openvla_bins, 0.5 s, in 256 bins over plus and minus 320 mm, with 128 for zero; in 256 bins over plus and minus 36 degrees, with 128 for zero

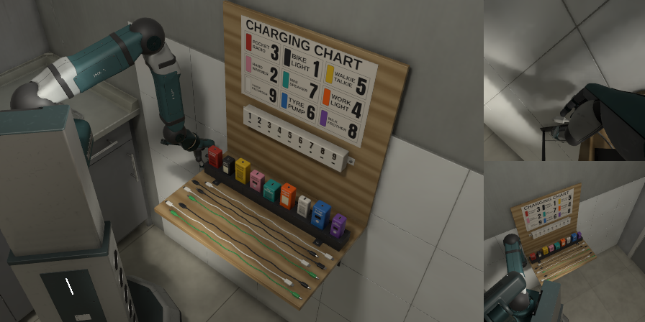R -118 13 1745, 20 82 54, 62 -53 58, 14, tips 15 26 124, 15 67 125, 7 44 75. Base. Camera 1989, 0 -74 -67

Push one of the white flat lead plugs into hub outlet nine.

130 127 128 125 127 137 37 128 128 128 128 128 128 128 128 128 128 128 128
